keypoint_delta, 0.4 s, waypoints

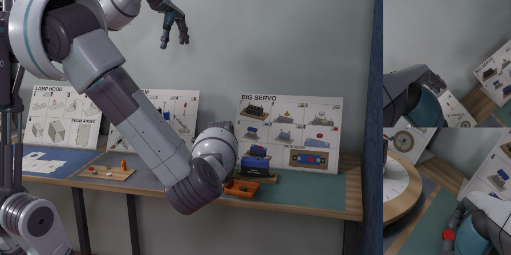R 94 706 1544, -1 100 0, 33 1 95, 10, tips 24 36 132, 26 79 134, 9 54 89. L -73 192 1644, 0 100 0, -52 0 -85, 119, tips 21 14 152, 30 -130 154, 6 -130 154. Base. Camera 704, -1 31 95, 100 5 0

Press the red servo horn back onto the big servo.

R500462500503500509497500491t500504500i500497500m500500494 L500500500 B500500500
